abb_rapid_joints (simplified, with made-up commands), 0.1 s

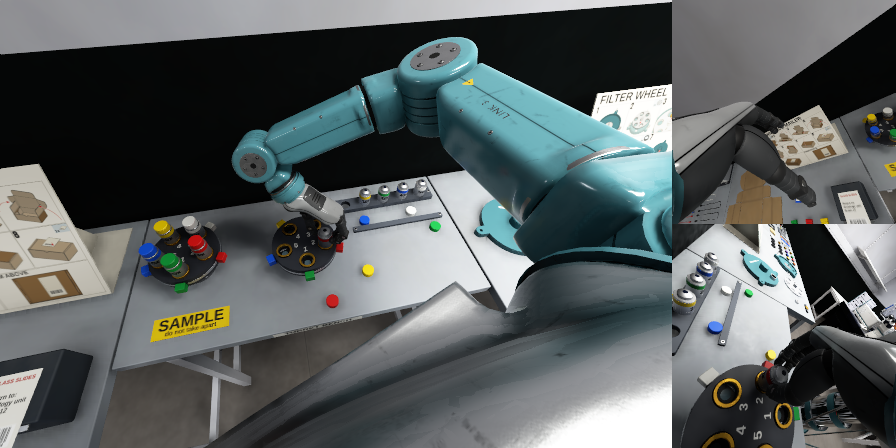R joints 91 23 -110 89 103 -102 -155, 390 -184 118, 0 0 -100, -76 -65 0, 28, tips 15 24 124, 24 66 126, 7 66 126. L joints 108 58 -49 97 80 -112 33, 445 351 529, 0 0 -100, -100 0 0, 96, tips 15 12 123, 21 -106 124, 4 -106 125. Torso joints 392. Base. Head -31 54. Camera 104 -38 589, 51 -31 -81, -52 -85 0
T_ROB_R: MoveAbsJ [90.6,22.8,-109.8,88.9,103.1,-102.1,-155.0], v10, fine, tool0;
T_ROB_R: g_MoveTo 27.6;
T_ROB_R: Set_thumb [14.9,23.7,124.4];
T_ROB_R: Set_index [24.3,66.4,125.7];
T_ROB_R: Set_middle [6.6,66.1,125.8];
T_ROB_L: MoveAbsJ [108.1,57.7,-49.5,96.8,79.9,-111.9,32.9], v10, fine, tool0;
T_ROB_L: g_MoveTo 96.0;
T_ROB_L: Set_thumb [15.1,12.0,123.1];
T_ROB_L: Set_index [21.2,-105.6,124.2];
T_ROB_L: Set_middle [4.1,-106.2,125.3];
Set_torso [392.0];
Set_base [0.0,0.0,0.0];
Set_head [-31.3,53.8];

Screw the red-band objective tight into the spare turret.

T_ROB_R: MoveAbsJ [90.0,23.6,-108.9,87.4,104.9,-101.7,-151.8], v60, fine, tool0;
T_ROB_R: g_MoveTo 10.2;
T_ROB_R: Set_thumb [15.9,39.7,120.4];
T_ROB_R: Set_index [23.3,61.4,123.7];
T_ROB_R: Set_middle [5.6,59.1,122.7];
T_ROB_L: MoveAbsJ [108.1,57.6,-49.5,96.8,79.9,-111.9,33.0], v10, fine, tool0;
Set_base [-0.1,-0.1,0.0];
Set_head [-31.1,53.8];
